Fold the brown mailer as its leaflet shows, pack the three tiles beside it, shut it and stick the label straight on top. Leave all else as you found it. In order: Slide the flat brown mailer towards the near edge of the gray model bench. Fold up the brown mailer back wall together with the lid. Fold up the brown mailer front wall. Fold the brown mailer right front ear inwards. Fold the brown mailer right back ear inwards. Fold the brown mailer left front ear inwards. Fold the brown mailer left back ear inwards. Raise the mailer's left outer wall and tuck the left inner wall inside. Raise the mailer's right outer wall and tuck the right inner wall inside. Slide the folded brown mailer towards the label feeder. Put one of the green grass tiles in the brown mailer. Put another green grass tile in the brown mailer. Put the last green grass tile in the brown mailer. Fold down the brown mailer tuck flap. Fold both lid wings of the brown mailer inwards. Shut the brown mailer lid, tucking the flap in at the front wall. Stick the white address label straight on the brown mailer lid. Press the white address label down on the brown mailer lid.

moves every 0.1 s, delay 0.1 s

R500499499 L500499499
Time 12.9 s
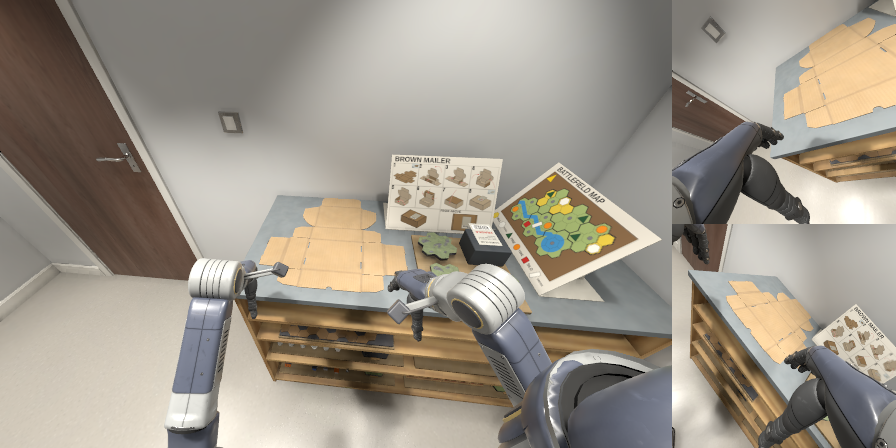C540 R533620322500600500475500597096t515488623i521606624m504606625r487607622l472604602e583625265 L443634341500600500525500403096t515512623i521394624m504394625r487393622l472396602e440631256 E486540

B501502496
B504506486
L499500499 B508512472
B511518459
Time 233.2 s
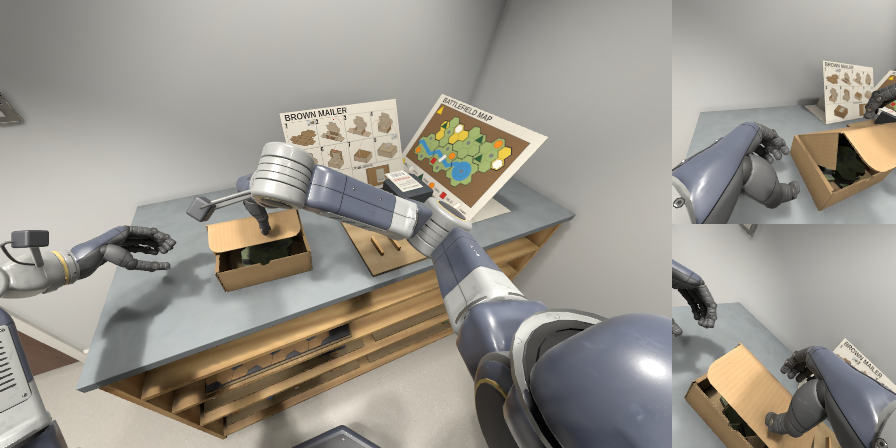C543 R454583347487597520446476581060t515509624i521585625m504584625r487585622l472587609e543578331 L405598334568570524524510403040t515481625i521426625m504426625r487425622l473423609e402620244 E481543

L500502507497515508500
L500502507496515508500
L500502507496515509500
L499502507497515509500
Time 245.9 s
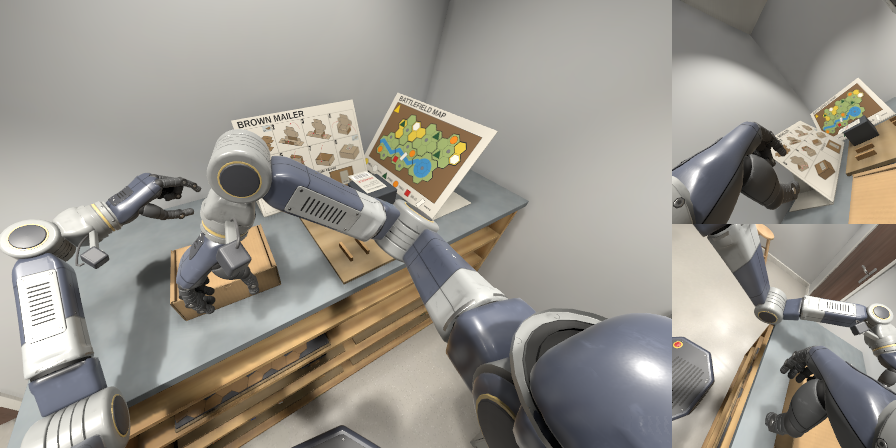C543 R452591304517598505406518471060t515509624i521584626m504584625r487585622l472587609e528578330 L413583360549562561461579452025t515481624i515426625m506456575r490460566l479461560e406613261 E481543

B504496487
B504496485
B504496484
B504496484
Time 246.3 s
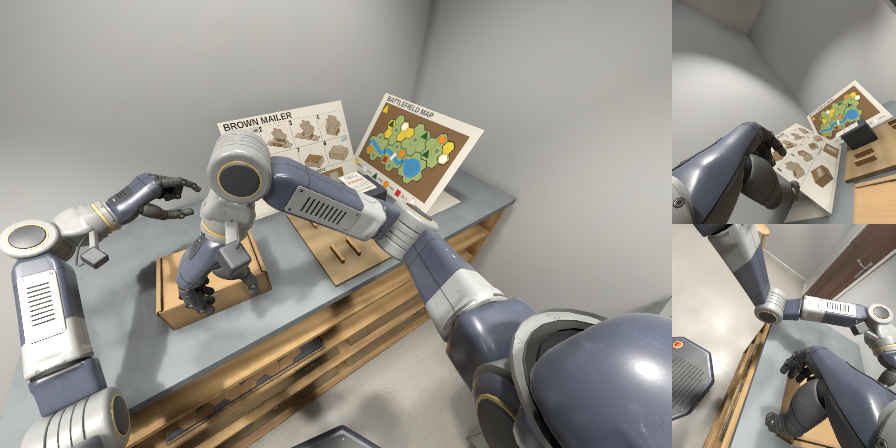C543 R452591304517598505406518471060t515509624i521584626m504584625r487585622l472587609e528578330 L413583360549561561461579452025t515481624i515426625m506456575r490460566l479461560e406613261 E481543

B505495484
B505495483
B505496483
L501499499 B505496483
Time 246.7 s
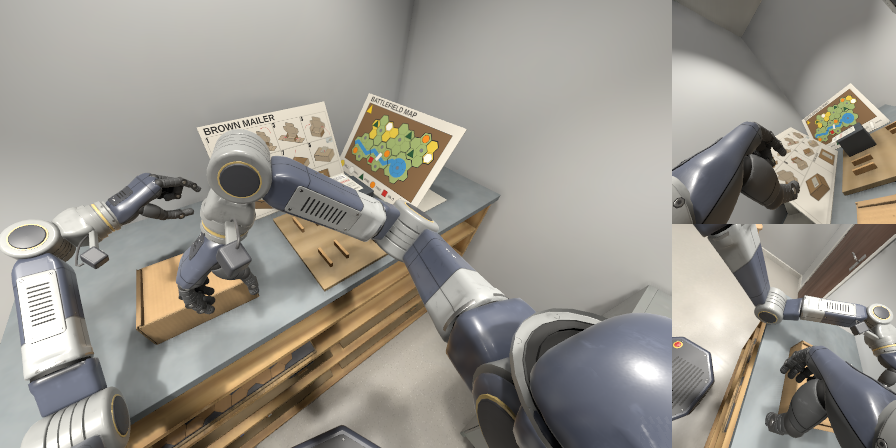C543 R452591304517598505406518471060t515509624i521584626m504584625r487585622l472587609e528578330 L413583360549561561461579452025t515481624i515426625m506456575r490460566l479461560e406613261 E481543

B505495483
B504495483
B504496484
B505496484
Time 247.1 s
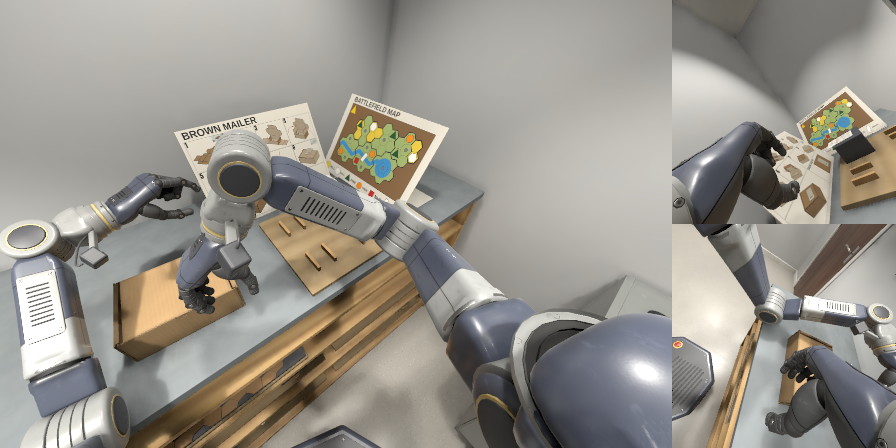C543 R452591304517598505406518471060t515509624i521584626m504584625r487585622l472587609e528578330 L413583360549561561461579452025t515481624i515426625m506456575r490460566l479461560e406613261 E481543

B505496485
B504496486
B503497487
B503497488
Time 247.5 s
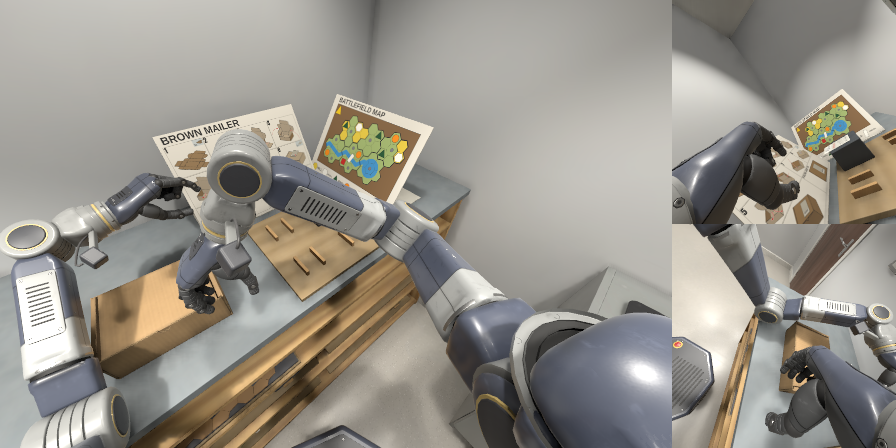C543 R452591304517598505406518471060t515509624i521584626m504584625r487585622l472587609e528578330 L413583360549562561461579452025t515481624i515426625m506456575r490460566l479461560e406613261 E481543

B503497490
B503497491
B502498493
B502499494
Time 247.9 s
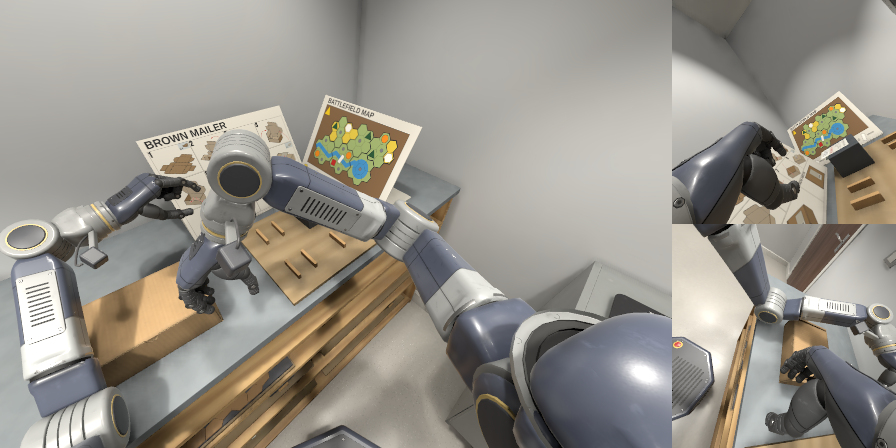C543 R452591304517598505406518471060t515509624i521584626m504584625r487585622l472587609e528578330 L413583360549561561461579452025t515481624i515426625m506456575r490460566l479461560e406613261 E481543

B501499496
B501499497
hold
hold
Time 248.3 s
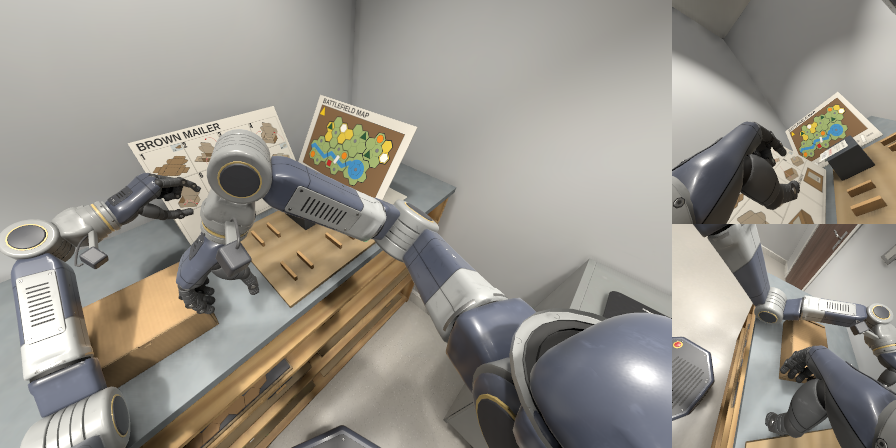C543 R452591304517598505406518471060t515509624i521584626m504584625r487585622l472587609e528578330 L413583360549561561461579452025t515481624i515426625m506456575r490460566l479461560e406613261 E481543

hold
B500500499
B500500498
B501499497
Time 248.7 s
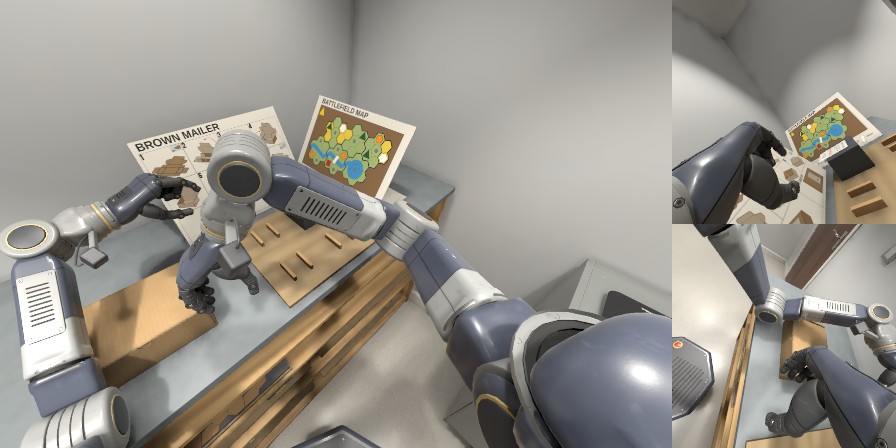C543 R452591304517598505406518471060t515509624i521584626m504584625r487585622l472587609e528578330 L413583360549561561461579452025t515481624i515426625m506456575r490460566l479461560e406613261 E481543

B501499496
B501499496
B501499496
B502499495
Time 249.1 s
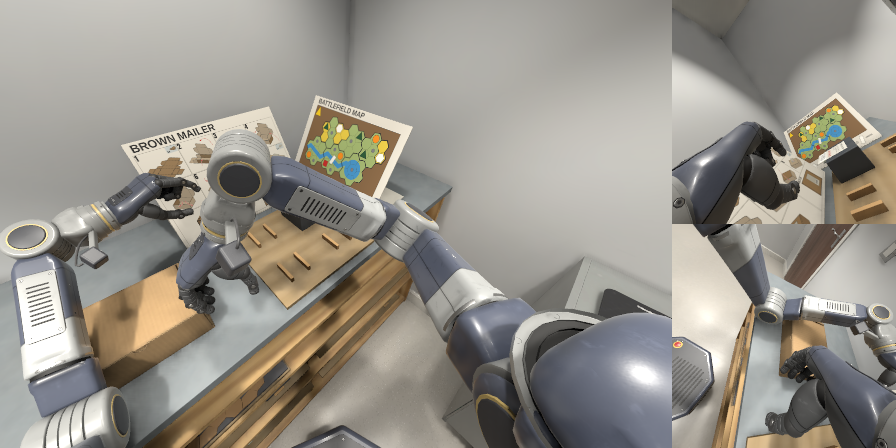C543 R452591304517598505406518471060t515509624i521584626m504584625r487585622l472587609e528578330 L413583360549562561461579452025t515481624i515426625m506456575r490460566l479461560e406613261 E481543

B502499495
B502498494
B501498494
B501498493
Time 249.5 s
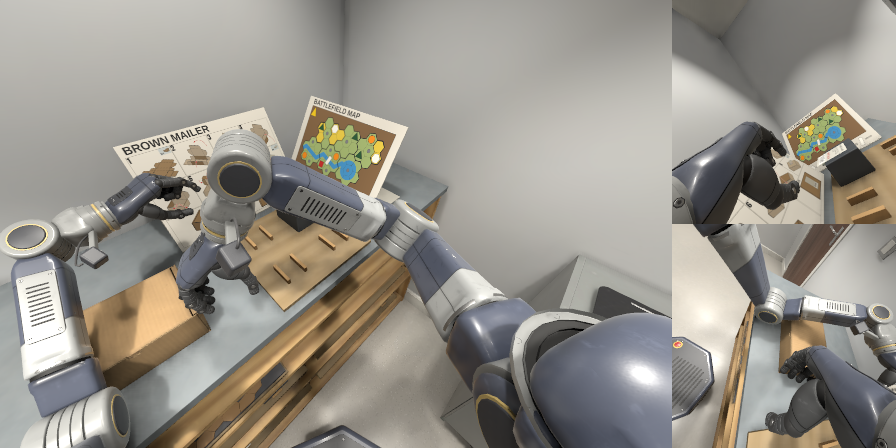C543 R452591304517598505406518471060t515509624i521584626m504584625r487585622l472587609e528578330 L413583360549561561461579452025t515481624i515426625m506456575r490460566l479461560e406613261 E481543

B502498493
B503498493
B502498493
B502498492
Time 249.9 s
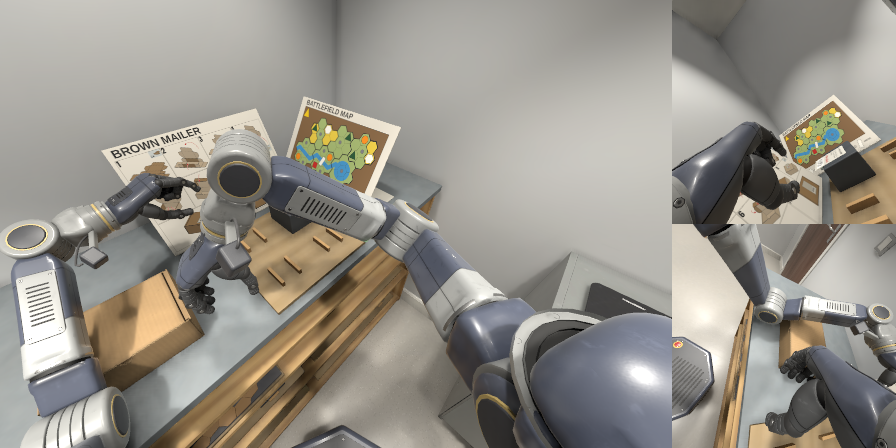C543 R452591304517598505406518471060t515509624i521584626m504584625r487585622l472587609e527578330 L413583360549561561461579452025t515481624i515426625m506456575r490460566l479461560e406613261 E481543

B502498492
B503498491
B503498491
B502498491
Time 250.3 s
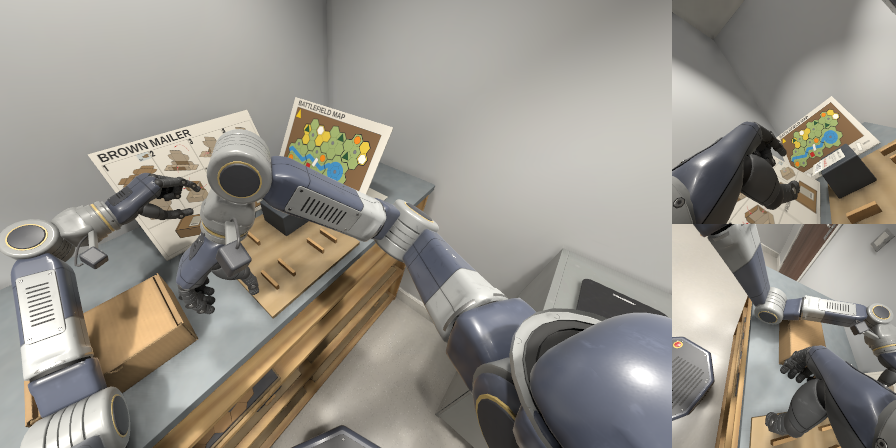C543 R452590304517598505406518471060t515509624i521584626m504584625r487585622l472587609e527578330 L413583360549561562461579452025t515481624i515426625m506456575r490460566l479461560e405613261 E481543

B502498492
B503497492
B503497491
B502498491
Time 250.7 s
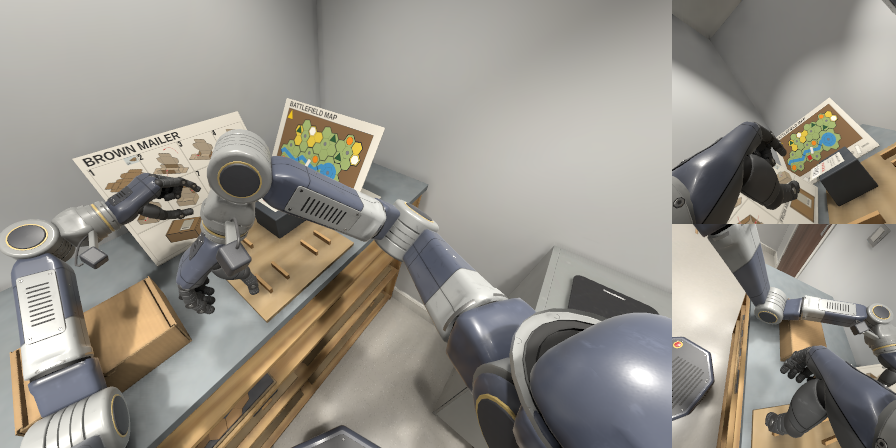C543 R452591304517598505406518471060t515509624i521584626m504584625r487585622l472587609e527578330 L413583360549561562461579452025t515481624i515426625m506456575r490460566l479461560e406613261 E481543

B502498491
B502498492
B503498492
B503498492
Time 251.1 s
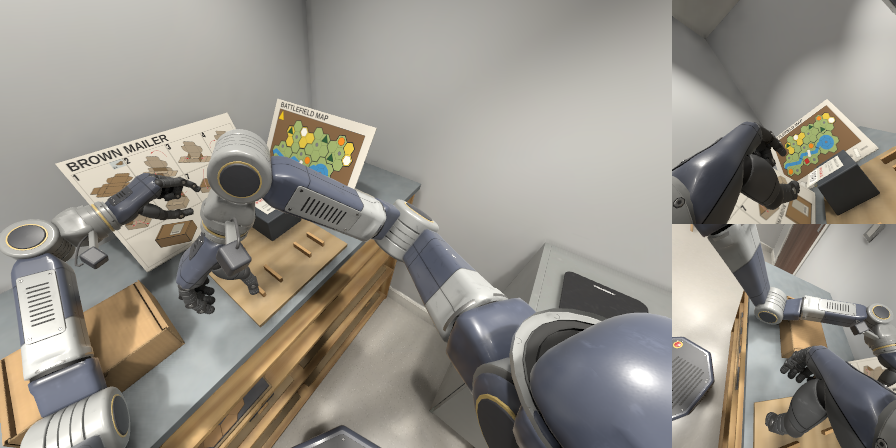C543 R452591304517598505406518471060t515509624i521584626m504584625r487585622l472587609e527578330 L413583360549561561461579452025t515481624i515426625m506456575r490460566l479461560e406613261 E481543

B502498492
B502498492
B502498492
B502498493
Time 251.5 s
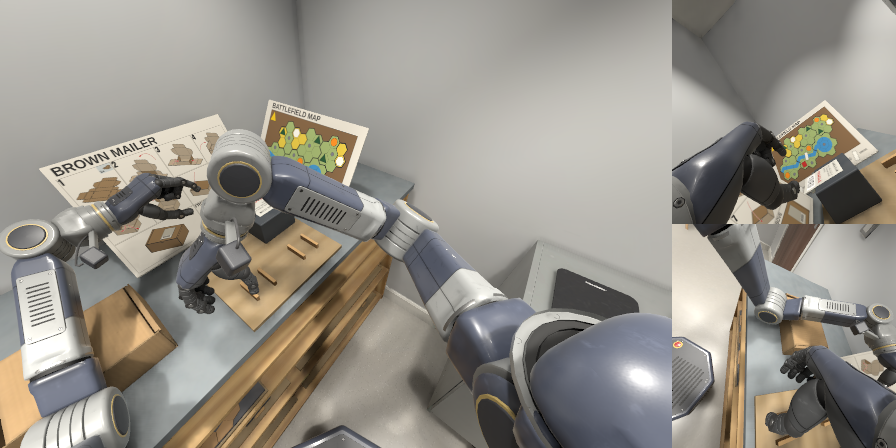C543 R452591304517598505406518471060t515509624i521584626m504584625r487585622l472587609e527578330 L413583360549561561461579452025t515481624i515426625m506456575r490460566l479461560e406613261 E481543

B502498494
B502498494
B502498494
B501499495
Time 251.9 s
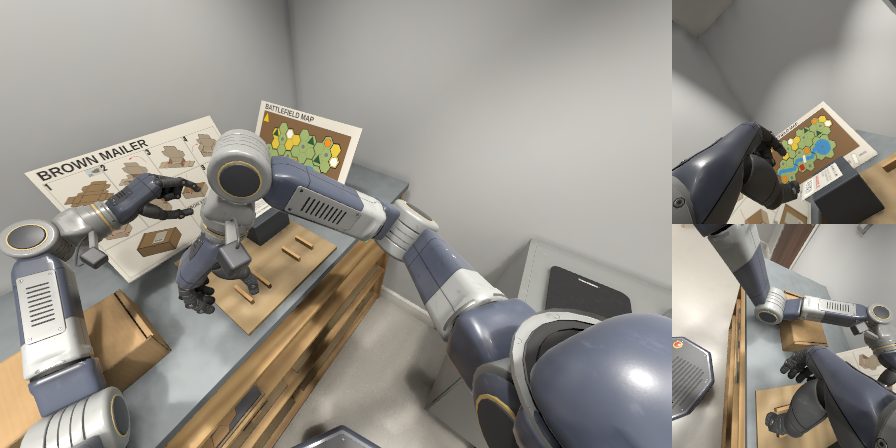C543 R452591304517598505406518471060t515509624i521584626m504584625r487585622l472587609e528578330 L413583360549562561461579452025t515481624i515426625m506456575r490460566l479461560e406613261 E481543

B501499495
B501499495
B501499496
B501499497
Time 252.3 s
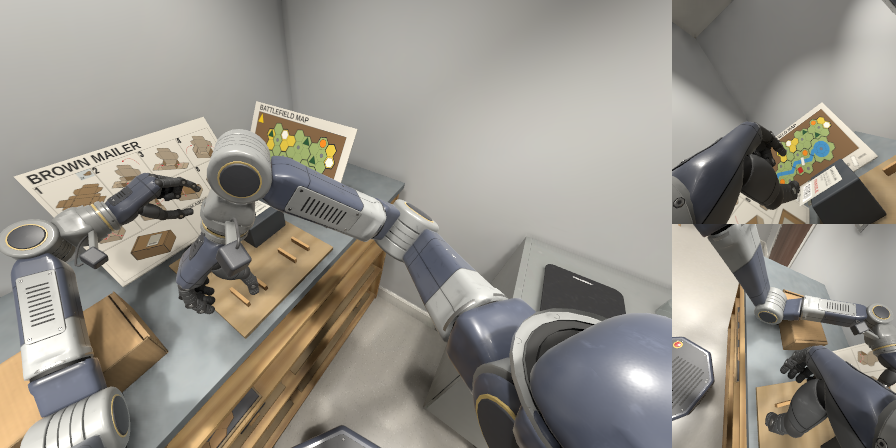C543 R452591304517598505406518471060t515509624i521584626m504584625r487585622l472587609e528578330 L413583360549561562461579452025t515481624i515426625m506456575r490460566l479461560e406613261 E481543

B501499497
hold
B501500499
hold
